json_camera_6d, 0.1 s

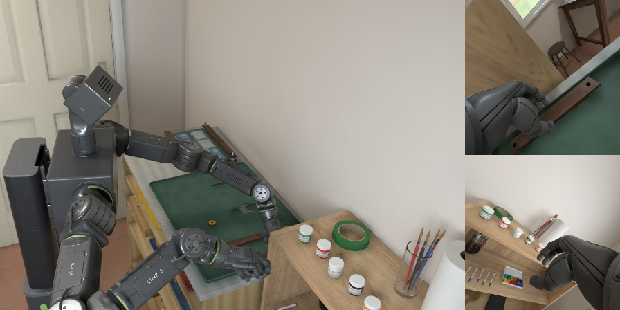R 55 291 1145, 36 77 52, 93 -36 -11, 29, tips 13 19 105, 20 60 105, 5 60 105, -8 34 55, -18 32 50. L 130 326 1630, -6 85 53, -49 -48 73, 28, tips 12 -19 104, 21 -60 106, 5 -60 105, -8 -34 55, -18 -32 50. Base. Camera 2000, 6 -85 -52
{"right": {"position": [0.055, 0.291, 1.145], "rotation": [-0.107, -0.524, 0.845, 0.925, -0.363, -0.109], "gripper": 0.029, "thumb": [0.013, 0.019, 0.105], "index": [0.020, 0.060, 0.105], "middle": [0.005, 0.060, 0.105], "ring": [-0.008, 0.034, 0.055], "little": [-0.018, 0.032, 0.050]}, "left": {"position": [0.130, 0.326, 1.630], "rotation": [-0.870, 0.214, -0.444, -0.489, -0.483, 0.726], "gripper": 0.028, "thumb": [0.012, -0.019, 0.104], "index": [0.021, -0.060, 0.106], "middle": [0.005, -0.060, 0.105], "ring": [-0.008, -0.034, 0.055], "little": [-0.018, -0.032, 0.050]}, "base": [0.000, 0.000, 0.000]}

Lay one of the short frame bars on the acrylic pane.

{"right": {"position": [0.055, 0.290, 1.146], "rotation": [-0.107, -0.524, 0.845, 0.925, -0.364, -0.108], "gripper": 0.029, "thumb": [0.013, 0.019, 0.105], "index": [0.020, 0.060, 0.105], "middle": [0.005, 0.060, 0.105], "ring": [-0.008, 0.035, 0.054], "little": [-0.018, 0.032, 0.049]}, "left": {"position": [0.129, 0.336, 1.637], "rotation": [-0.870, 0.215, -0.443, -0.489, -0.483, 0.726], "gripper": 0.029, "thumb": [0.012, -0.019, 0.104], "index": [0.021, -0.059, 0.105], "middle": [0.005, -0.060, 0.105], "ring": [-0.008, -0.034, 0.055], "little": [-0.018, -0.032, 0.049]}, "base": [0.000, 0.000, 0.000]}
